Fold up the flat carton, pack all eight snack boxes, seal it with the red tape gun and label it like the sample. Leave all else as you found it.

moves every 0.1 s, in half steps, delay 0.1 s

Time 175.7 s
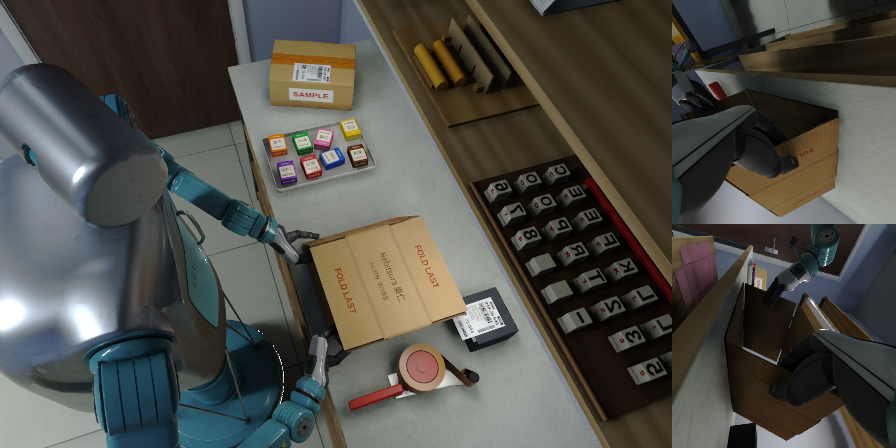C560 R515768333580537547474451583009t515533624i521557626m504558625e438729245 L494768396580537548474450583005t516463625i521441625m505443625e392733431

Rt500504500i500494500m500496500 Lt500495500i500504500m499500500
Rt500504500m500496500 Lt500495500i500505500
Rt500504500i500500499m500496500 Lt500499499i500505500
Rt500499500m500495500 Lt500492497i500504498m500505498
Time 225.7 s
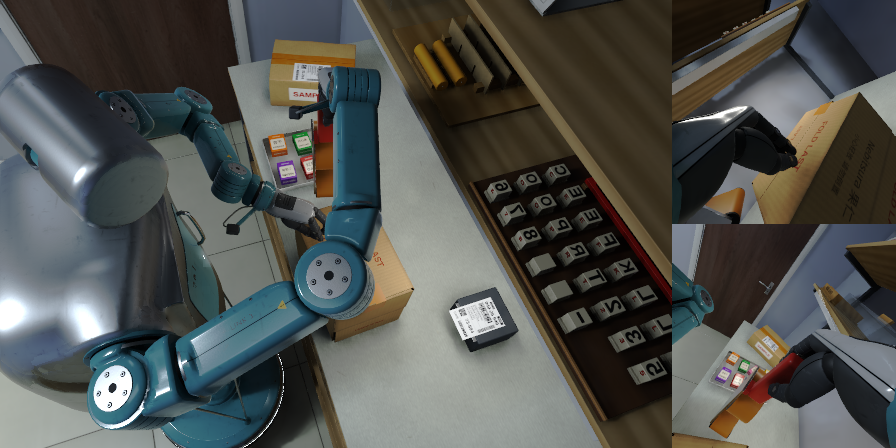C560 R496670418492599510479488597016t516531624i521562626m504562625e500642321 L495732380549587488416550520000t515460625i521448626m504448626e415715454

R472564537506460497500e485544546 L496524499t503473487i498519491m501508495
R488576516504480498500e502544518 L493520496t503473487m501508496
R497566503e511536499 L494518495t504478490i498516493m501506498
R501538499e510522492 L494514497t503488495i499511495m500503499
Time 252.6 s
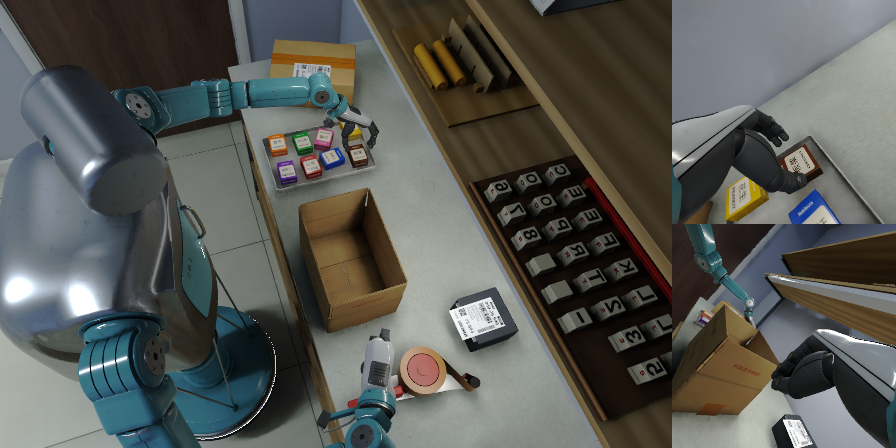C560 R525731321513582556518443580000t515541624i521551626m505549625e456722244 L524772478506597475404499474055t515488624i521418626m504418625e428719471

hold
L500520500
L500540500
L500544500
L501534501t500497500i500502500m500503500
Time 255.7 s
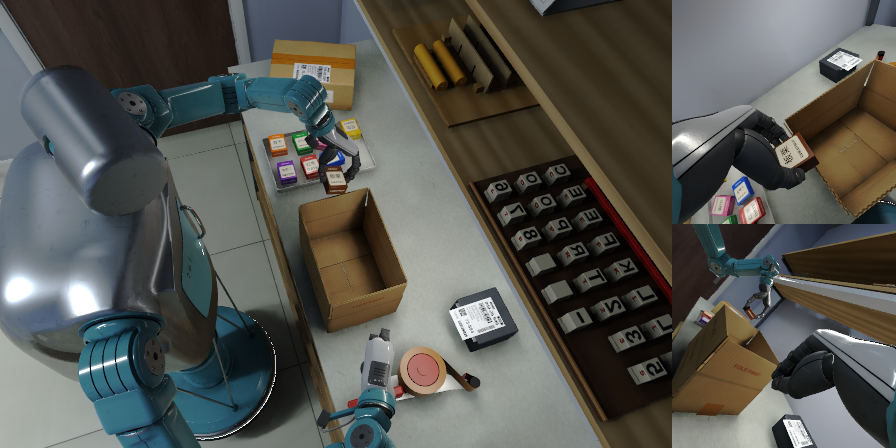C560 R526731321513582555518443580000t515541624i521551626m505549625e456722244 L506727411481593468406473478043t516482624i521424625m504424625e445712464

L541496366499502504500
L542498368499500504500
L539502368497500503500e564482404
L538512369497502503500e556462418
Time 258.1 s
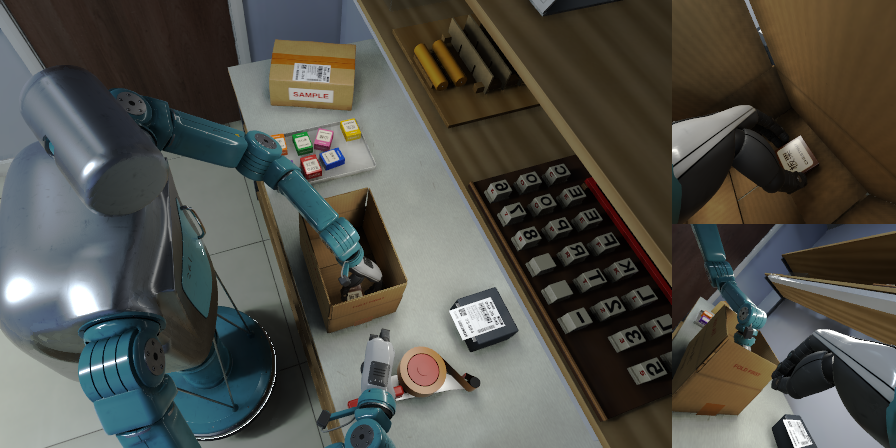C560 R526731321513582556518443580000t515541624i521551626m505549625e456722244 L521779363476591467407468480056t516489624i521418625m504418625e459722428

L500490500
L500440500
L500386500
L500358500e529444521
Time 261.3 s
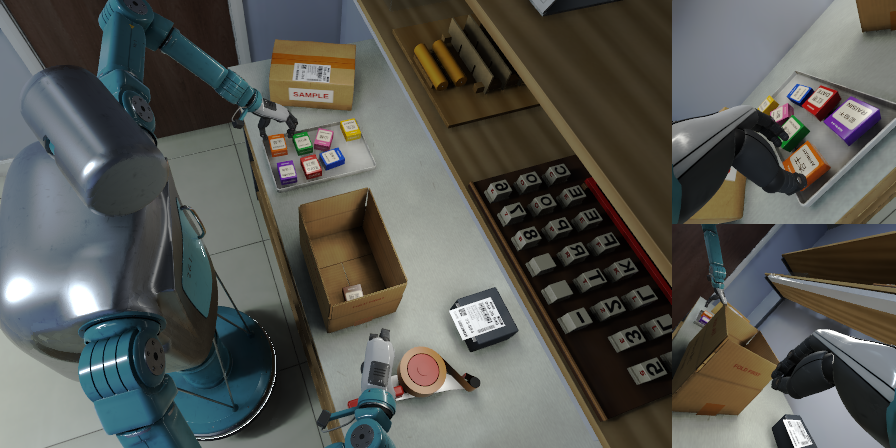C560 R526731320513582556518443580000t515541624i522551625m505549625e456722244 L464772486500600500402500479057t515489624i521418625m504417625e386677489

Ri499497499
hold
hold
L499498501
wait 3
L499520501500498500500
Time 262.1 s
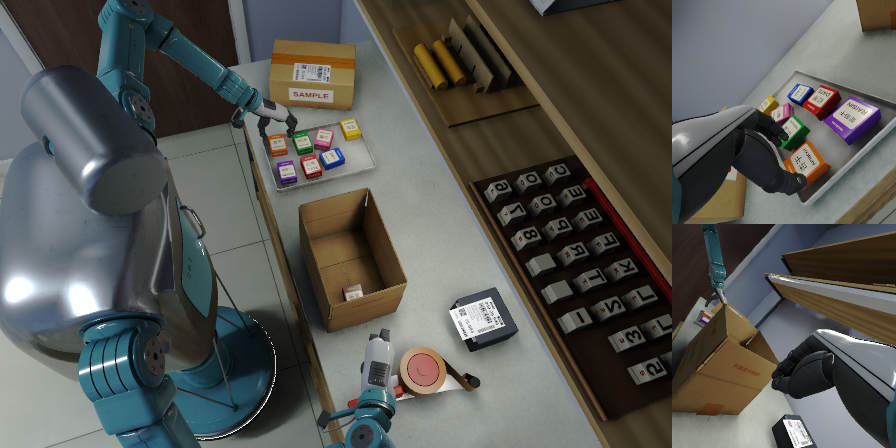C560 R526731320513582556518443580000t515541624i521551626m505549625e456722244 L464772486500600500402500479057t515489624i521418625m504417625e385676489

L497538503500494500500
L497542503
L499534501t500497500i500503500m500503500
L501524499500498500500t500494500i500505500m500505500
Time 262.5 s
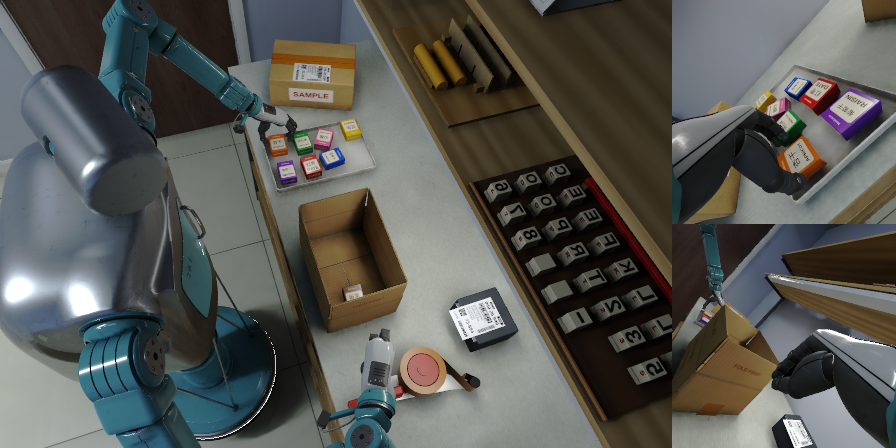C560 R526731321513582556518443580000t515541624i521551626m505549625e456722244 L463779487500600500403500476057t515489624i521418625m504417625e387682489

L503514500m500505500
L503508500t500495500i500505500m500505500
L500508500t500496500i500505500m500505500
Lt500501500i500505500m500505500
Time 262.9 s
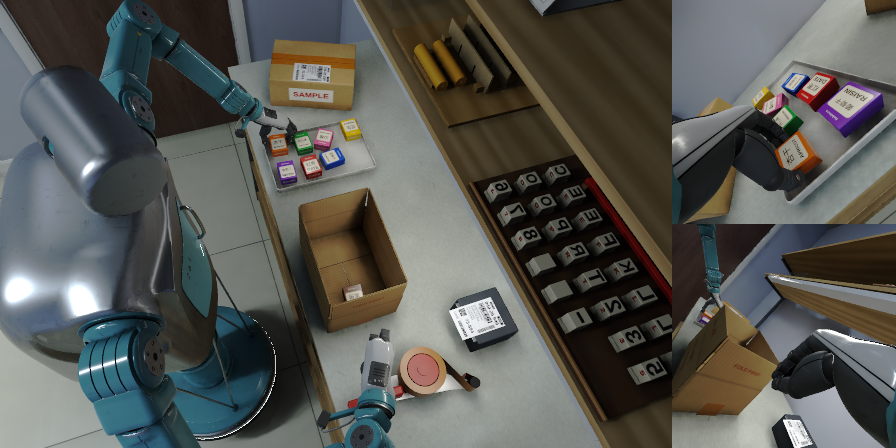C560 R525731320513582556518443580000t515541624i521551626m505549625e456722244 L464781487500600500403500476046t515484624i521423625m504423625e388683489

Lt500499500i500501500m500499500
Lt500494499i500502499m500500499
Ri500497499 Lt501488498i500504499
L500502500i500506499m500502499
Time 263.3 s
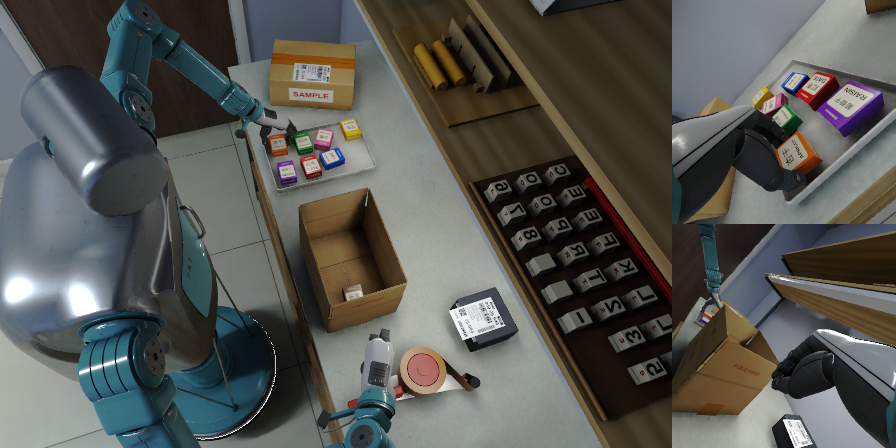C560 R526731320513582556518443580000t515541624i521551626m505549625e456722244 L464782487500600500403500476045t515484624i521424625m504424625e388683489

Lt501489499i500507499m500504500
L501492499
L503446497
L508396491
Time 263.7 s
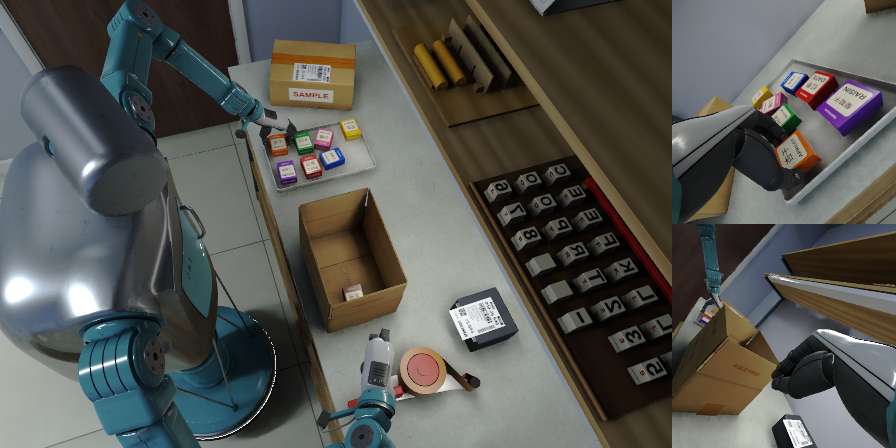C560 R526731321513582556518443580000t515541624i521551626m505549625e456722244 L464780487500600500403500476043t515483624i521425625m504424625e387681489

L525384461499500504500
L543402429498500509500
L557424408496498513500
L561434401496498513500
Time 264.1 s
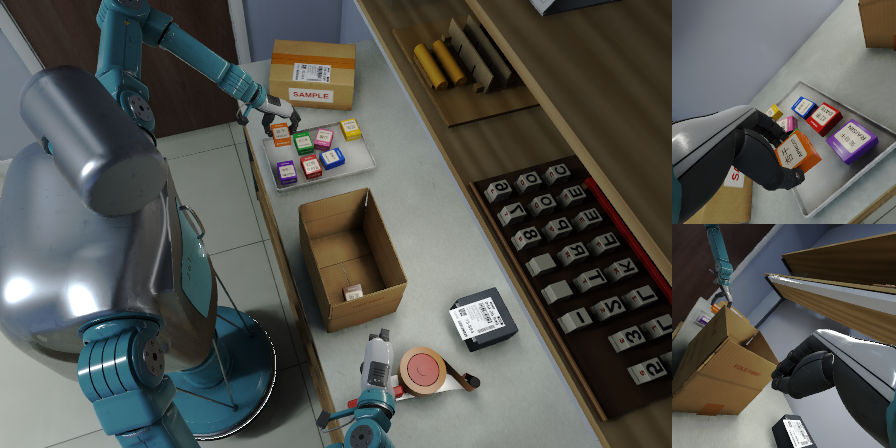C560 R525731320513582556518443580000t515541624i521551626m505549625e456722244 L470758477496600499403496475043t515483624i521425625m504424625e387677489

L562438397495498512500e574574502
L563438398495498512500e596576496
L566438398498498511500e620572485
L565440397498498511500
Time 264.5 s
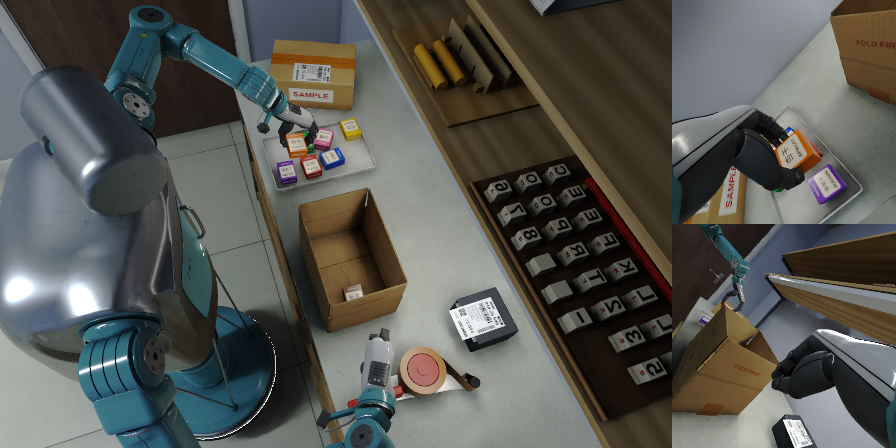C560 R525731321513582555518443580000t515541624i521551626m505549625e456722244 L483745455487599496404487474043t515482624i521425625m504424625e406693488

L563438398496498513500
L563440398496498513500
L562444394498498511500
L557454387498498511500e630492423
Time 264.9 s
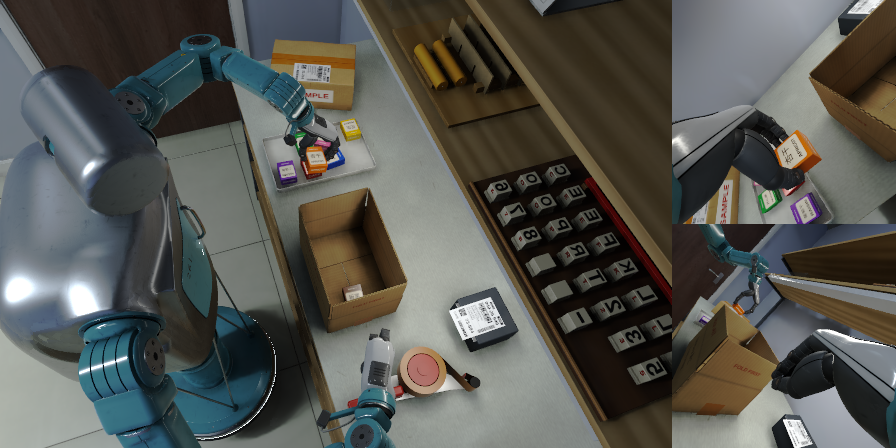C560 R526731321513582555518443580000t515541624i521551626m505549625e456722244 L496732433479597493406478473043t515482624i521425625m504424625e436699477

L553468380498498509500e615472421
L549482375499498507500e601460419
L544494372497500506500e588458415
L541502372499500504500e577462410
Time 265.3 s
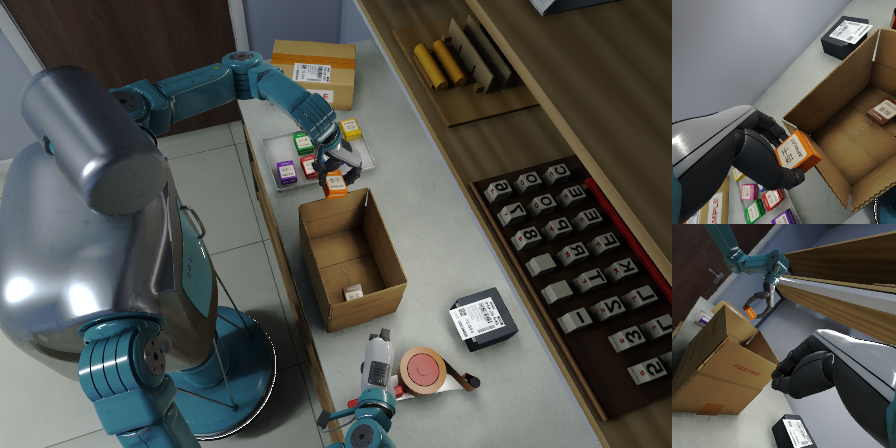C560 R526731321513582555518443580000t515541624i521551626m505549625e456722244 L507726408472596492408471472043t515482624i521425625m504424625e458692459

L537518377497498503500e564482404
L534540388497498503500
L525580425
L512616463
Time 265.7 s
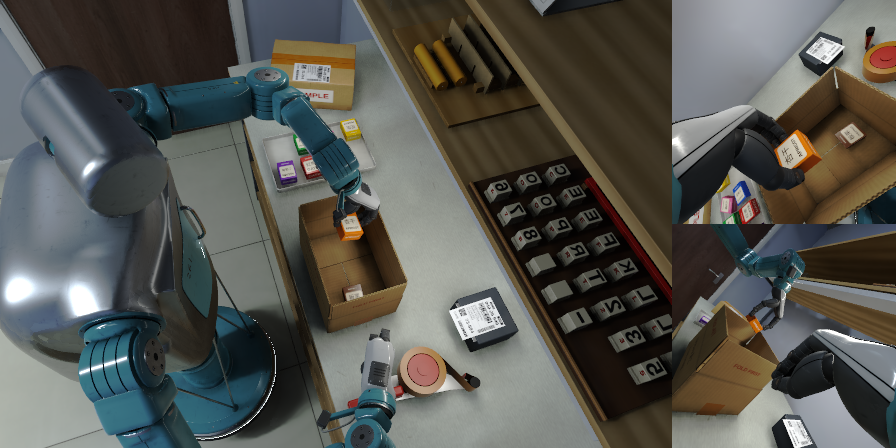C560 R526731320513582556518443580000t515541624i521551626m505549625e456722244 L515732383469595491410468472043t515482624i521425625m504424625e469693441

L504634490
L500636500e481560497
L499626501
L499610501
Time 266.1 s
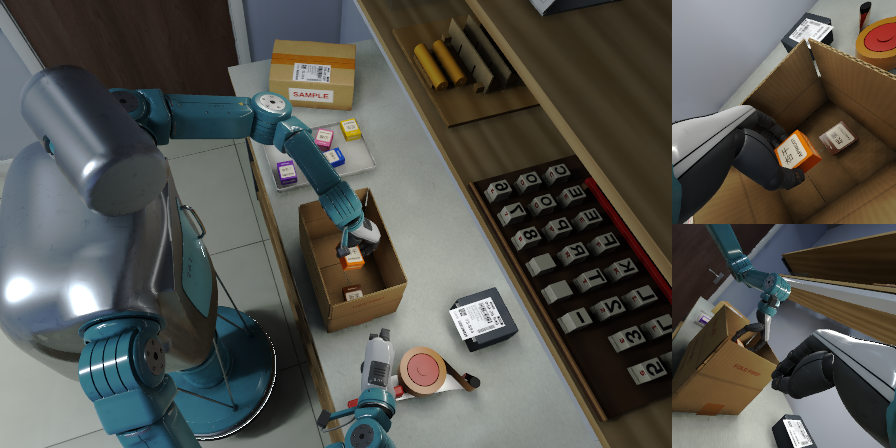C560 R525731321513582556518443580000t515541624i521551626m505549625e456722244 L516759381469595491410467472043t515482624i521425625m504424625e466705438

L499590501
L499570501500500500500
L499550501
L500534500t500493499i499505499m500503499
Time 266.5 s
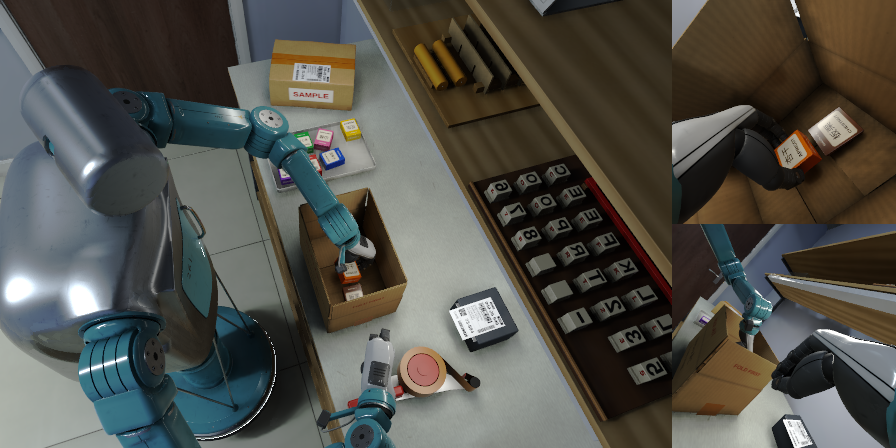C560 R526731321513582556518443580000t515541624i521551626m505549625e456722244 L515777381469594491410467472043t515482624i521425625m504424625e463713436

L500518500t500498500i500502500m500501500
Lt500501500i500499500m500499500
Lt500501500i500498500m500498500
Lt500501500i500498500m500498500
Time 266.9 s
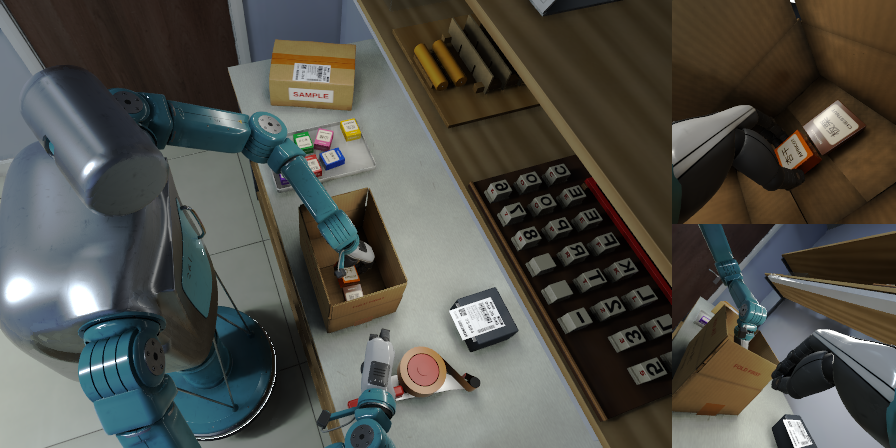C560 R526731320513582556518443580000t515541624i521551626m505549625e456722244 L515780381469595490410467472046t515484624i521423625m504423625e463714435

Lt500502500i500498500m500497500
Lt500505500i500495500m500495500
Li500496500
Lt500503500
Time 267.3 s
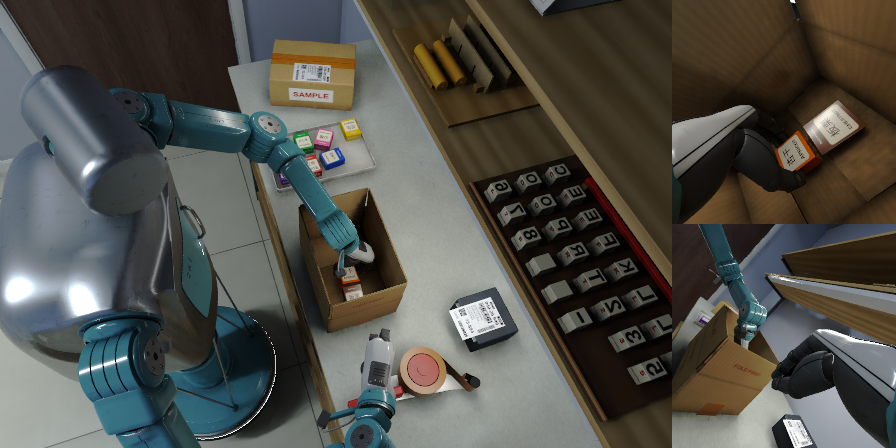C560 R525731321513582556518443580000t515541624i521551626m505549625e456722244 L515780381469595490410467472055t515488624i521419625m504418625e463714435

Li500499500m500499500
L500490500
L500438500
L500382500e519446523
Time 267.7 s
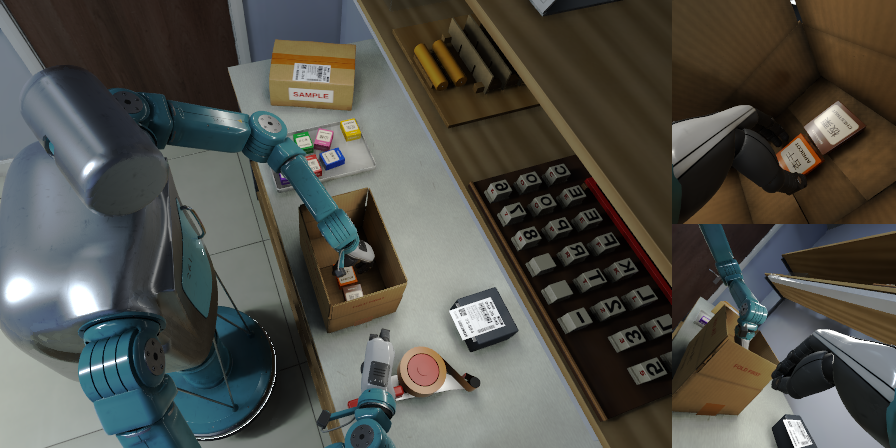C560 R526731321513582556518443580000t515541624i521551626m505549625e456722244 L515775381469595490410468472056t515489624i521418625m504417625e463712436

L500354500e524430522
L499350501e522432515
L496352510e518430516
L490362526e510434525
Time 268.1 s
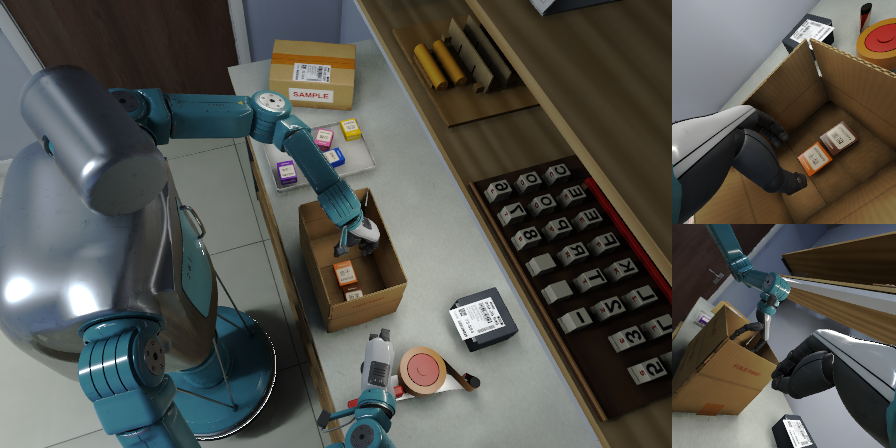C560 R526731320513582556518443580000t515541624i521551626m505549625e456722244 L515744382469595490410468472057t515489624i521418625m504417625e467697441

L478400569501500499500e484454562
L464446611503500497500e455476597
L458480638504500496500
L458496643504500496500
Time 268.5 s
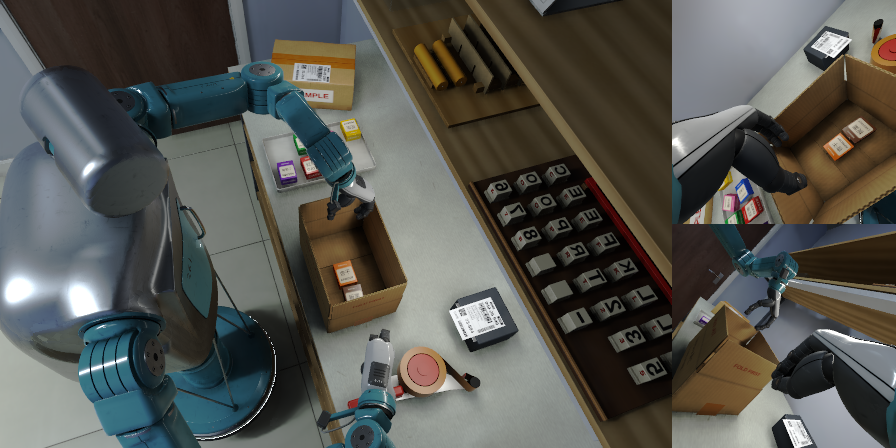C560 R526731321513582556518443580000t515541624i521551626m505549625e456722244 L509730402472596492409471471057t515489624i521418625m504417625e459691458

L470510643504500496500
L484520642505500494500
L504534641507500493500
L519542639507500490500e423500552
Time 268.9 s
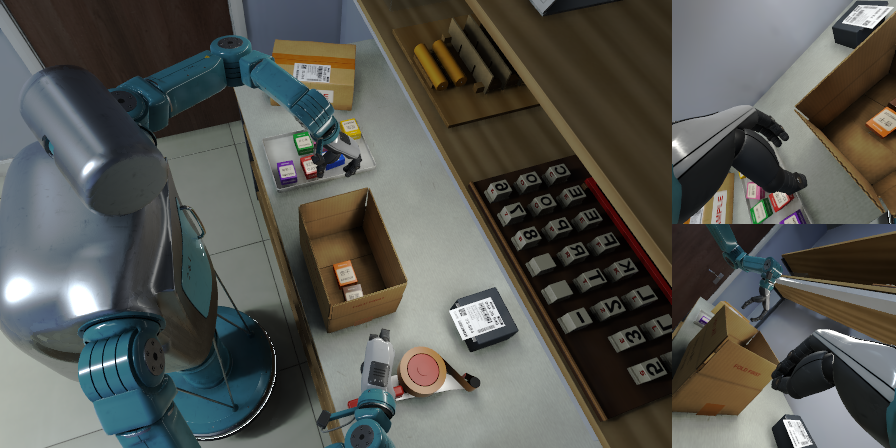C560 R525731321513582556518443580000t515541624i521551626m505549625e456722244 L505734432477597495407477470057t515489624i521418625m504417625e440692476

L526548638508500488500e431500540
L529548637508500488500e445502528
L527550636508500488500
L527550636508500488500
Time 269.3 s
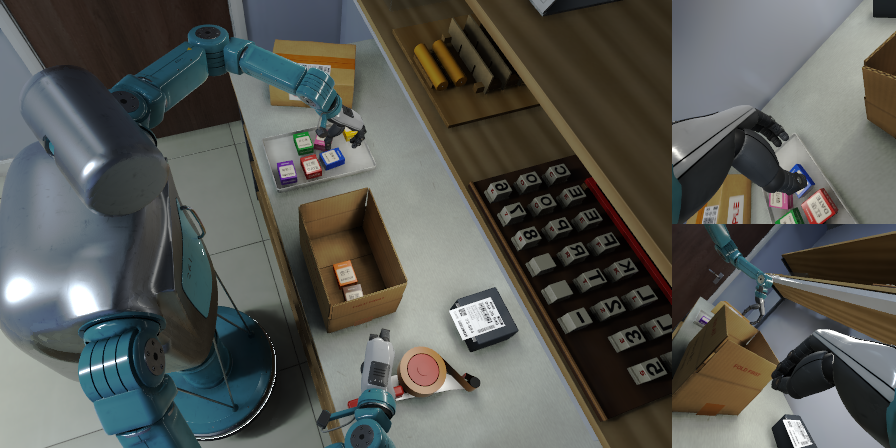C560 R525731320513582556518443580000t515541624i521551626m505549625e456722244 L511744461485599500406485470057t515489624i521418625m504417625e428692483

L529548637508500488500
L530548636508500488500
L529550632506500487500
L527550622506500487500
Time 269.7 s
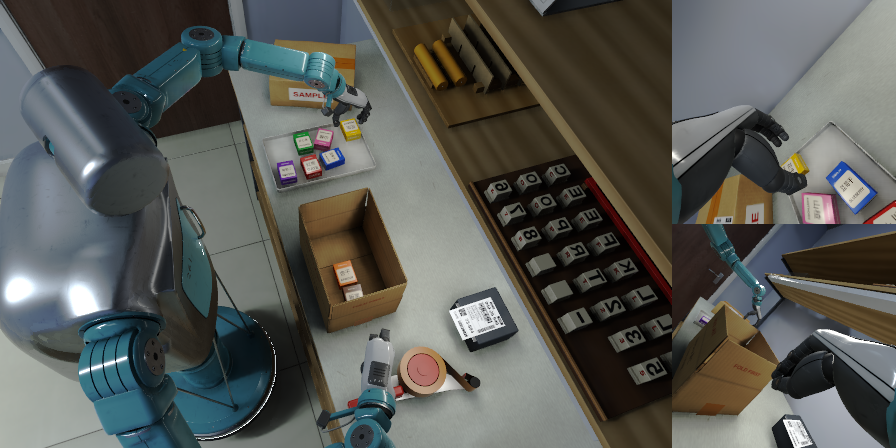C560 R525731320513582556518443580000t515541624i521551626m505549625e456722244 L517754490492600505405494469057t515489624i521418625m504417625e426695483

L520560591505500491500
L514570556504500496500
L508570524503500497500e523524481
L503558506
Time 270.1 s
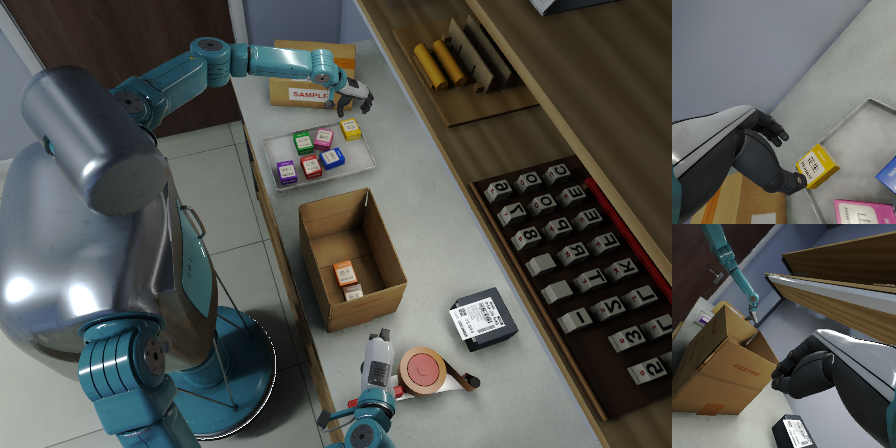C560 R526731320513582556518443580000t515541624i521551626m505549625e456722244 L520768504496600508405499469057t515489624i521418625m504417625e430701479

L501532499
L501514499
hold
hold
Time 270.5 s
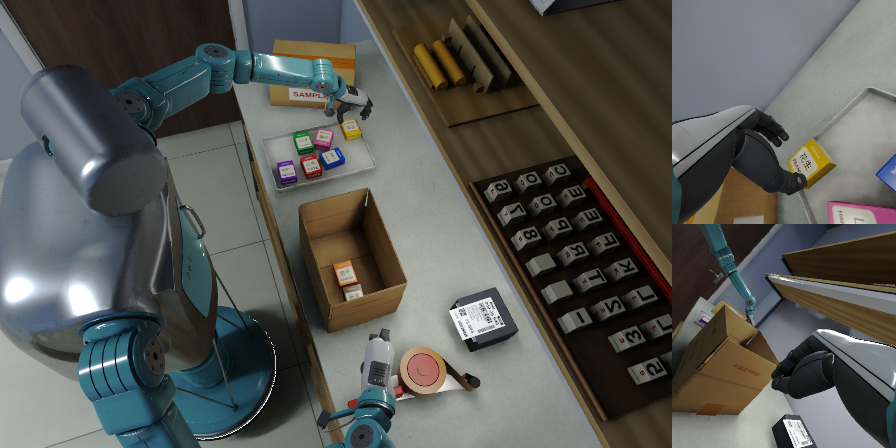C560 R526731320513582556518443580000t515541624i521551626m505549625e456722244 L520772505497600508405500469057t515489624i521418625m504417625e432702478

hold
hold
L500500497
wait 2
L500500500
